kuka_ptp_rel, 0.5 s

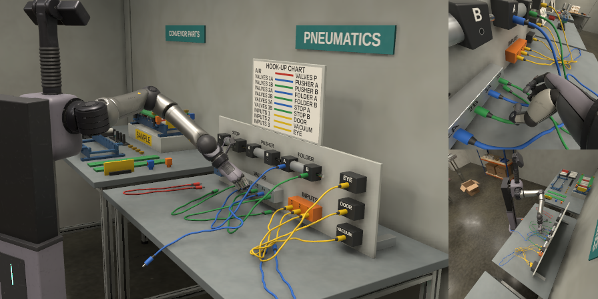R joints 100 -2 -62 105 122 -23 10, 391 -557 944, 56 -22 -80, -54 -83 -15, 16, tips 14 20 91, 14 59 91, 6 37 62, -8 34 56. Torso joints 826. Base. Camera -1158 -1370 1488, 84 49 -23, 50 -86 1

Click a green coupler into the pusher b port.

PTP_REL {A1 1.85, A2 -9.28, A3 0.61, A4 17.17, A5 -3.21, A6 0.18, A7 -4.10}
GRIP(16.0)
